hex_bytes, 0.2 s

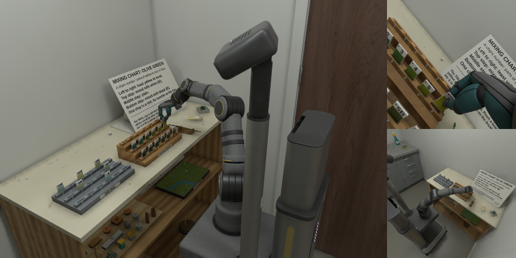R -156 640 1327, -13 99 7, -90 -14 42, 0, tips 13 35 104, 18 44 105, 4 43 105. Base. Camera 1535, -1 46 89, 100 3 0

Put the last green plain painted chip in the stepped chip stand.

7FE7F8847800800800FFF800800800800800800800800800800800800
